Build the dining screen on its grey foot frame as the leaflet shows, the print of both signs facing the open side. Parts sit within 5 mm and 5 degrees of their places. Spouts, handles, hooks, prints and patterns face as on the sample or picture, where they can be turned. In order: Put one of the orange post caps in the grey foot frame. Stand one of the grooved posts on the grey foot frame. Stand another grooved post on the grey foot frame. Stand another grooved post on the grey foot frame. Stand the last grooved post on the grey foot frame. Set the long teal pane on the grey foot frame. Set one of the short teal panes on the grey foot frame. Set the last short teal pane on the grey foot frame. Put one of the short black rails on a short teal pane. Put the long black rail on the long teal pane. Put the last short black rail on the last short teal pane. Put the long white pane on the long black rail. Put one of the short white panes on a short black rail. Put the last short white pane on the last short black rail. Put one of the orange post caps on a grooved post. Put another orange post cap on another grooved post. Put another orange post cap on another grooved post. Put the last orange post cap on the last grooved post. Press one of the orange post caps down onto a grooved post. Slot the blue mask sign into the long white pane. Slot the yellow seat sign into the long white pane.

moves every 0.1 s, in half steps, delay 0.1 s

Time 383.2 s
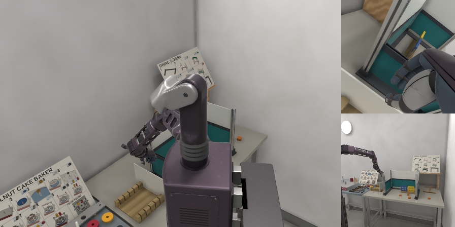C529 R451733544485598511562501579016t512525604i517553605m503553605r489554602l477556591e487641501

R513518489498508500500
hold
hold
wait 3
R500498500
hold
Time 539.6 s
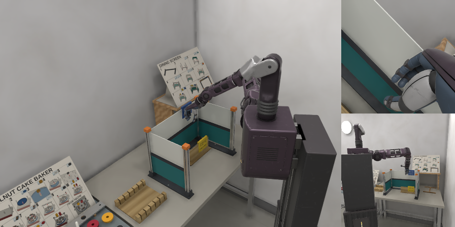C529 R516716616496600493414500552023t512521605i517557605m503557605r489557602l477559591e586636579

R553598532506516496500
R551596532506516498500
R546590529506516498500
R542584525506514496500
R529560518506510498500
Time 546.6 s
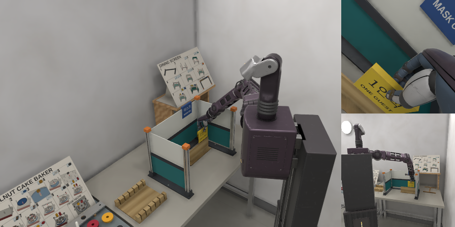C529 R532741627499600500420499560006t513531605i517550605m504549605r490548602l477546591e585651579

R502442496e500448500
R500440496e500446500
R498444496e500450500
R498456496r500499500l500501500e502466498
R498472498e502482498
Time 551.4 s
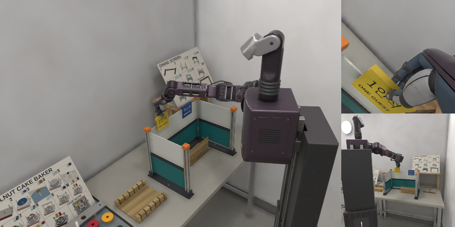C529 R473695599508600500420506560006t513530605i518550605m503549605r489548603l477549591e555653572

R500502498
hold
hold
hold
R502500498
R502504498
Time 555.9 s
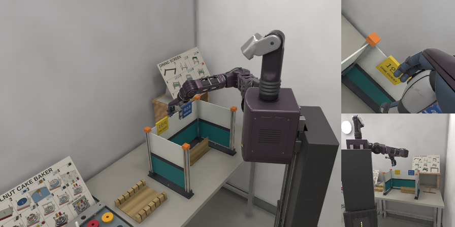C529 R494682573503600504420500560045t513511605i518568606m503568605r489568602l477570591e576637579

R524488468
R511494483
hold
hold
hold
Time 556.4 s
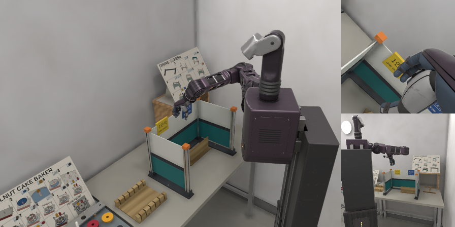C529 R499679566503600503420501560045t513511605i518568606m503568605r489568602l477570591e579632579

hold
hold
R498500496
hold
hold
R498498498
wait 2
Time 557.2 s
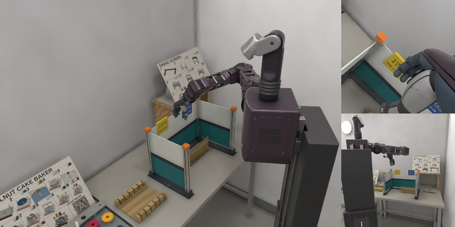C529 R499679566503600503420501560045t513511605i518568606m503568605r489568602l477570591e578633579

hold
hold
hold
hold
hold
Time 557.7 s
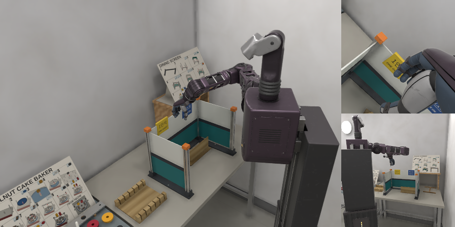C529 R499679566503600503420501560045t513511605i518568606m503568605r489568602l477570591e578633579

hold
hold
hold
hold
hold
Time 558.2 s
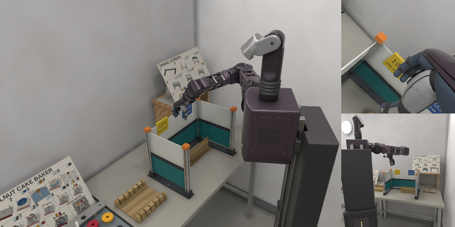C529 R499679566503600503420501560045t513511605i518568606m503568605r489568602l477570591e578633579

done
